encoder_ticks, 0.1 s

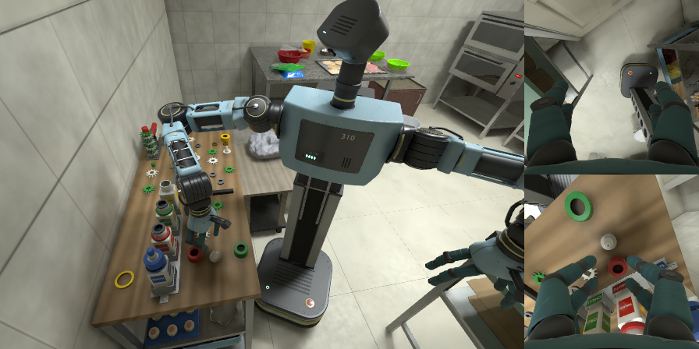R joints 50 78 -62 127 77 -86 51, 371 -295 979, 0 0 -100, 100 -6 0, 39, tips 19 -28 131, 19 28 131, -19 28 131, -19 -28 131. L joints 107 86 -89 124 -79 104 -50, 362 341 1140, 0 0 -100, 0 -100 0, 112, tips 19 66 131, 19 -66 131, -19 -66 131, -19 66 131. Torso joints 780. Base. Camera 724 -18 1628, -72 -22 -66, -33 94 5
2622,2931,1346,3489,2926,1066,2624,39,19,-28,131,19,28,131,-19,28,131,-19,-28,131,3260,3024,1038,3462,1151,3230,1477,112,19,66,131,19,-66,131,-19,-66,131,-19,66,131,780,0,0,2048

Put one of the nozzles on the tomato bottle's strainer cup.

2581,2886,1304,3482,2850,1105,2586,39,19,-27,131,19,28,131,-19,27,131,-19,-27,131,3260,3024,1038,3462,1151,3230,1477,112,19,66,131,19,-66,131,-19,-66,131,-19,66,131,780,0,0,2048
